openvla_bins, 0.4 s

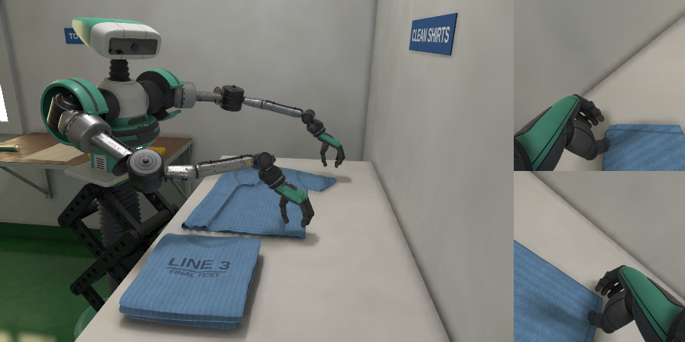R 120 153 1222, 1 94 33, 99 4 -15, 38, tips 15 20 124, 21 73 125, 4 73 125, -12 73 122, -27 75 110. L 313 -30 1647, -1 95 32, -99 -6 15, 31, tips 15 -24 125, 21 -70 125, 4 -70 125, -13 -70 122, -28 -72 109. Base. Camera 589, 0 -95 -32

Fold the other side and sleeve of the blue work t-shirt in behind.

128 133 128 128 128 128 99 128 128 128 128 128 128 128 128 128 128 128 128 128 128 128 128 138 131 129 129 127 81 128 128 128 128 128 128 128 128 128 128 128 128 128 128 128 128 128 128
